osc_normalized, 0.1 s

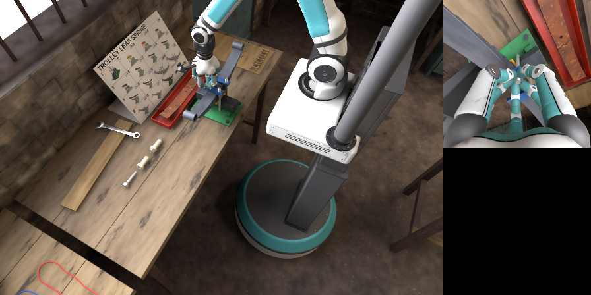R 483 37 1019, 0 0 -100, -3 -100 0, 12, tips 0 -14 144, 14 -7 144, 2 15 144, -10 8 143, -10 -8 144. Base. Camera 33 795 1923, 24 -47 -85, -89 -45 0

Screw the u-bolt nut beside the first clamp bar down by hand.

[0.000, 0.000, 0.000, 0.002, -0.005, -0.292, 1.00, 0.000, 0.000, 0.000, -0.009, 0.010, -0.009, 0.017, 0.000, 0.006, -0.009, -0.004, 0.002, 0.000, 0.000, 0.000, 0.000, 0.000, 0.000]
